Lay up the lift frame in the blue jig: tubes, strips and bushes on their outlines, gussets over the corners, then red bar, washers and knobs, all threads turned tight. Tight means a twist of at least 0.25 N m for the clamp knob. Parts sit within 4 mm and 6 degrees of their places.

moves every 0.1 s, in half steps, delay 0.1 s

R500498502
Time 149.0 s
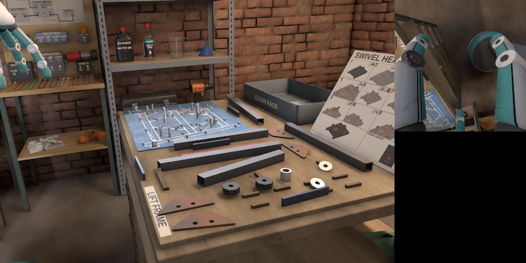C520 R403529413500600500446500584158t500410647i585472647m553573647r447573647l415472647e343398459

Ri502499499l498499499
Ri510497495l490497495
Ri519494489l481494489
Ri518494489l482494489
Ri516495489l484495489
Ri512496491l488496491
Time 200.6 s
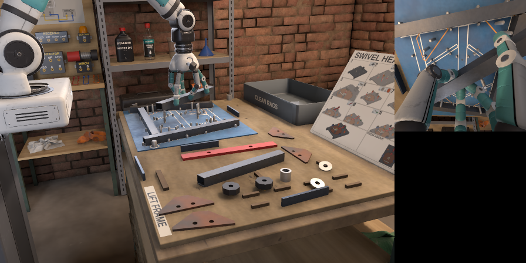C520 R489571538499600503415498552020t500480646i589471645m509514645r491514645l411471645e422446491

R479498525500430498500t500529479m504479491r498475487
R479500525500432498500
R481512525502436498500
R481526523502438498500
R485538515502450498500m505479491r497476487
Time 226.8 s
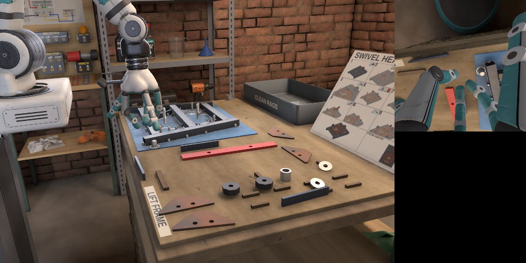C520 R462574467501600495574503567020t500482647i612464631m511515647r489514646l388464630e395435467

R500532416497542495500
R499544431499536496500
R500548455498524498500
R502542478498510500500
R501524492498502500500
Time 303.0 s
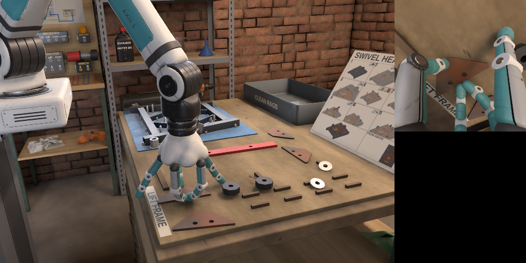C520 R493597408498600505528505404029t500456644i596469643m507510643r495510643l405469643e436457438

R499450506498496500500
R494438519498486500500
R491436539500474500500
R486450561500458498500
R483466578500446498500
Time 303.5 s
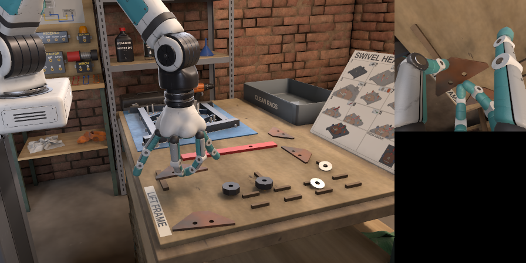C520 R492583414499600503543504410029t500456644i596469643m507510643r495510643l406469643e429450444

R482480586498440498500
R481490590498436500500
R480496594500434500500
R480498594500434500500
R478498594500434500500
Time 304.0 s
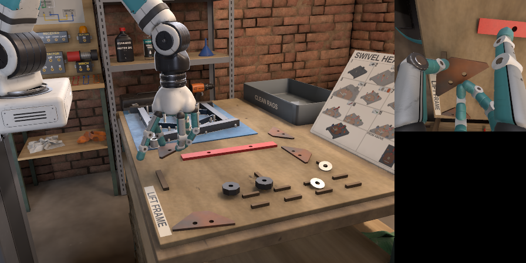C520 R487579439499600501587502450029t500456644i596469643m507510643r495510643l406469643e421443456

R478498594500432500500
R480498594500432500500
R480500592500434500500
R480498592500434502500
R480498594500434502500
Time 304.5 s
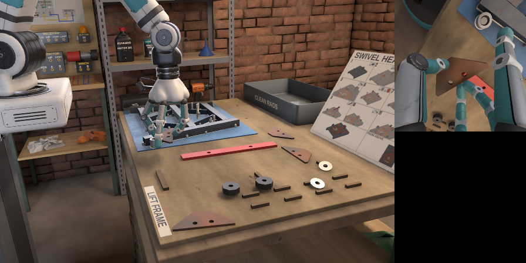C520 R481579468499600498598502519029t500456644i596469643m507510643r495510643l406469643e415440468

R480498594502434502500
R480498592502434502500
R481500590500434502500
R481500588500436502500
R482504584502440502500
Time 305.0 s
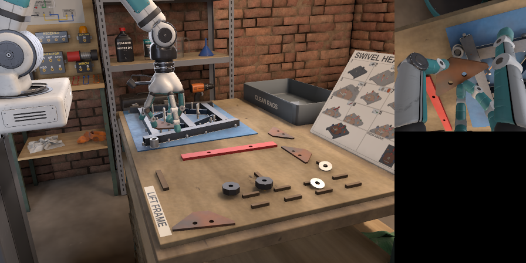C520 R476580491499600496571504570029t500456644i596469643m507510643r495510643l406469643e414440475

R483508578502444502500
R486514561500456502500
R491518537500472502500
R495510515502486502500
R498502502
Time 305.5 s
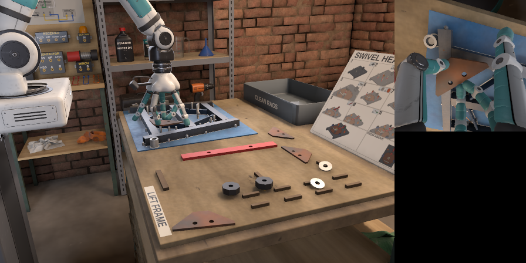C520 R473584509498600495536506593029t500456644i596469643m507510643r495510643l406469643e417442483

hold
hold
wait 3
R499498494
hold
hold
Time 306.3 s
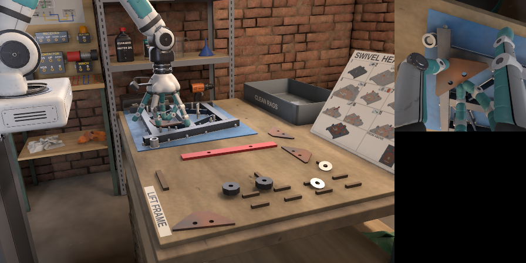C520 R473584508498600495537505593029t500456644i596469643m507510643r495510643l406469643e417442483

R498496498
hold
R498502500
R499510504504500501500
R499514506
R500514502
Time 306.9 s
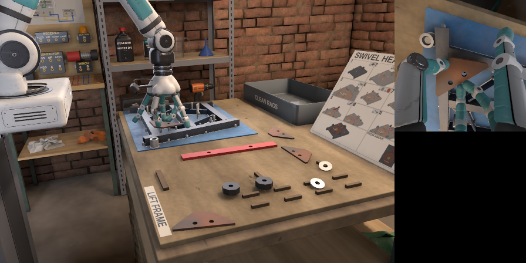C520 R473586509498600497537504593029t500456644i596469643m507510643r495510643l406469643e418443484

R498514500
R498514498
R498512498
hold
hold
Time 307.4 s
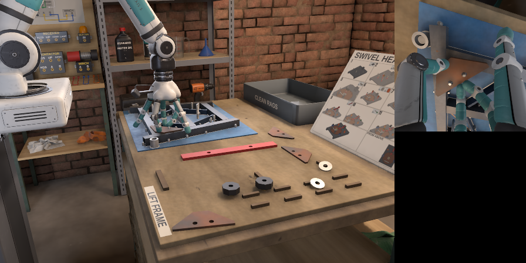C520 R473590509497600497537504593029t500456644i596469643m507510643r495510643l406469643e421444485

hold
R498500498502498500500t500522493i505498496m492488490r507488490l499500499
Rt500515497i506498496m502502498r497501498l491498494
Rt500506501i512496491m513517503r486516503l485495489
R500500498500502500500t500503502i517494486m514517503r482521504l484495489
Ri514495489m516521504r483522504l488496490
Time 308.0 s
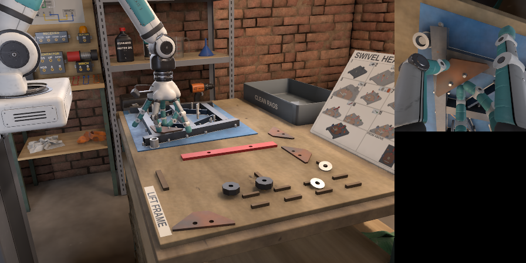C520 R473590509497600497536504593034t500458645i599468641m509514642r492513642l400467639e421444485

R500500500502498498500t500501502m509512502r491513502l493498494
R500502500502498498500t500502501i504499496r496505501
Ri502499498
Rt500503500
R500500498
